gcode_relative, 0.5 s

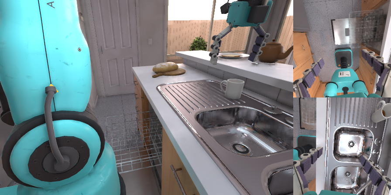R 221 -636 1152, 17 -5 -98, -13 -99 3, 116. L 635 -10 1261, 0 0 -100, 14 -99 0, 116. Camera -169 -276 1240, 90 -18 -40, -21 -98 -3

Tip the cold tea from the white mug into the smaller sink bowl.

T1 G91 G1 X67.7 Y-95.4 Z-27.4 A-1.9 B-10.8 C-6.9 S116.0
T2 G91 G1 X15.8 Y87.3 Z-0.1 A0.1 B-0.3 C8.2 S116.0
